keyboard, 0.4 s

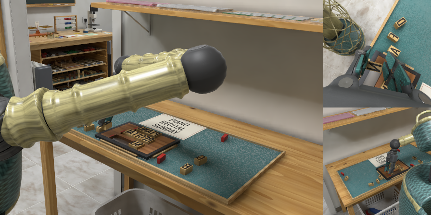R -209 499 1260, -40 90 14, 44 6 90, 41. Camera 601, 1 34 94, 100 -4 0

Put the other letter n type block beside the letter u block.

> d76 f7 s37 k3 e10 j2 x10
